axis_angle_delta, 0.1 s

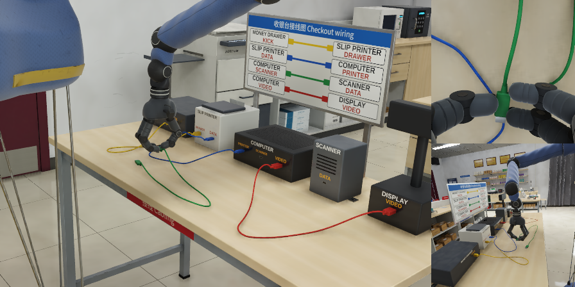R 601 60 844, 0 0 -100, -95 31 0, 9, tips 0 -17 158, 15 15 160, -15 15 160. Base. Camera -562 -1204 1426, 72 63 -31, 67 -74 4

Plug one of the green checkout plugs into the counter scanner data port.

position: 0.5 -0.4 1.3; rotation: 0.47 0.88 -0.02 0.1; gripper: 0.0; thumb: 0.0 1.0 -0.6; index: 0.0 -0.9 -0.5; middle: 0.0 -0.8 -0.5
base: 0.0 0.0 0.0
